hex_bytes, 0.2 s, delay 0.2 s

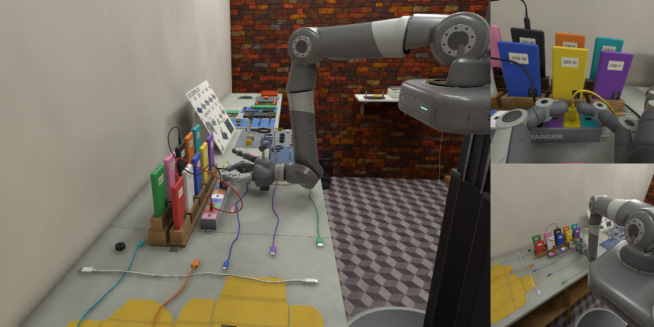R -77 471 1205, -98 4 19, 18 -3 98, 13, tips 0 -19 157, 30 125 157, 0 17 160, -30 125 157. Base. Camera 1338, 0 34 94, 100 1 0

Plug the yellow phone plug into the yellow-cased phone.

84480A71881D7F1801EAE800800800800800800800800800800800800800800800
